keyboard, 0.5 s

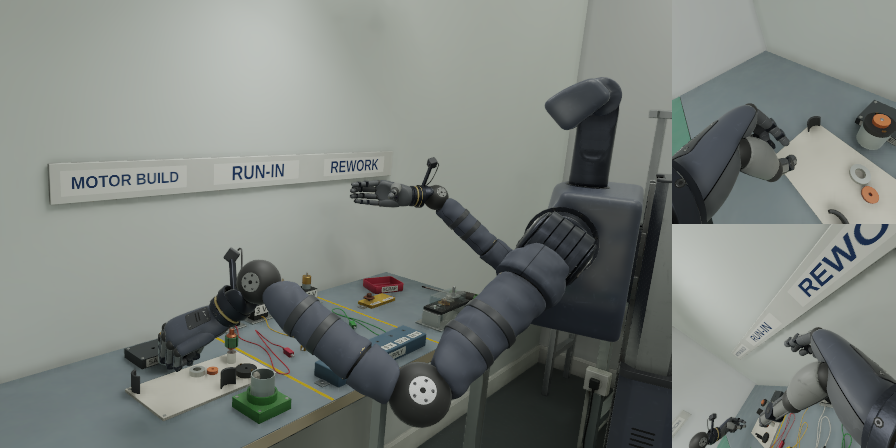R 114 230 1525, -56 1 -83, -83 -9 55, 96, tips 15 -12 123, 21 106 124, 4 106 125, -13 107 122, -28 104 102. L -250 463 928, -21 91 36, 90 3 43, 6, tips 15 -31 124, 15 -62 126, 6 -43 74, -10 -41 66, -22 -39 60. Base. Camera 1374, 1 21 98, 100 -6 0

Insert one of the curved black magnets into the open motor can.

L> a69 f13 s3 k7 q11 l3 middle 0 -1 0 ring 0 1 0 little 1 0 0
